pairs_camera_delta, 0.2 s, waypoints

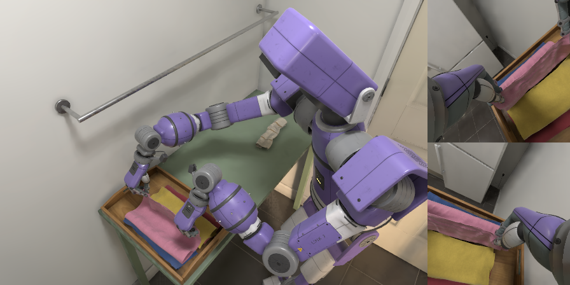R -248 180 1062, 20 65 73, -75 58 -31, 0, tips 15 44 124, 22 52 126, 4 50 127, -13 47 122. L -75 274 953, 15 62 77, 74 -59 33, 0, tips 15 -42 126, 23 -53 126, 5 -48 127, -13 -47 122. Base. Camera 972, -2 -74 -68

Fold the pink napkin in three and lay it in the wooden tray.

R: position x=+0 y=+0 z=+0 rotation rx=+1.7 ry=+1.3 rz=-1.3 grip=+1 thumb thumb_x=+2 thumb_y=+13 thumb_z=-6 index index_x=-2 index_y=-11 index_z=-4 middle middle_x=+1 middle_y=-7 middle_z=-3 | L: position x=+1 y=+0 z=+0 rotation rx=+1.5 ry=+1.2 rz=-1.4 thumb thumb_x=+1 thumb_y=-20 thumb_z=-7 index index_x=-2 index_y=+12 index_z=-4 middle middle_x=+0 middle_y=+5 middle_z=-3 | base forward=+0 left=+0 turn_left=+0.0
